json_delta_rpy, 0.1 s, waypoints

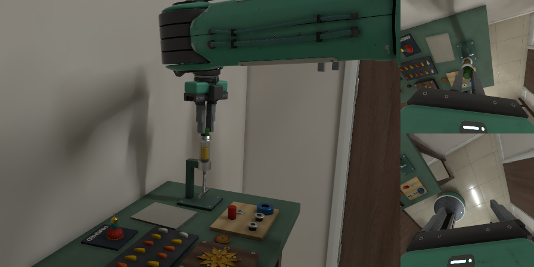R 500 -423 363, 0 0 -100, 0 -100 0, 110. L 675 -44 209, -1 0 -100, -18 -98 0, 20. Base. Camera 85 755 413, 59 -78 -22, -79 -61 2

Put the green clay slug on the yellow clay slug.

{"right": {"position": {"x": -0.1, "y": -0.1, "z": -0.1}, "rotation": {"roll": -0.1, "pitch": -0.1, "yaw": 0.0}}, "left": {"position": {"x": 0.4, "y": -0.6, "z": -5.1}, "rotation": {"roll": -0.1, "pitch": -0.2, "yaw": 0.3}, "grip": 0.17}, "base": {"forward": -0.3, "left": 0.1, "turn_left": 0.0}}
